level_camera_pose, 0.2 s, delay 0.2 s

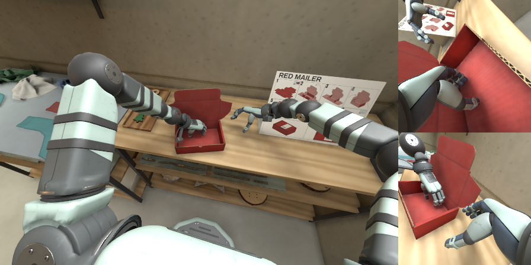R 176 497 422, -47 86 -17, -49 -9 87, 70, tips 13 -4 104, 17 78 107, 3 78 105, -10 79 102. L -14 591 427, -3 99 11, -95 0 -30, 46, tips 15 -12 105, 18 -70 105, 3 -71 105, -11 -71 102. Base. Head 14 53. Camera 1392, 0 80 60, 100 0 0
R544624355453586483451491587070t500500500i500500500m500500500r500500500 L497648357497599511405500470046t500500500i500500500m500500500r500500500 B500500500 E500500

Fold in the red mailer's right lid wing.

R546623364439577484465492594043t500517500i500490499m500488500r500488500 L495650348493599509413498451050t498504500
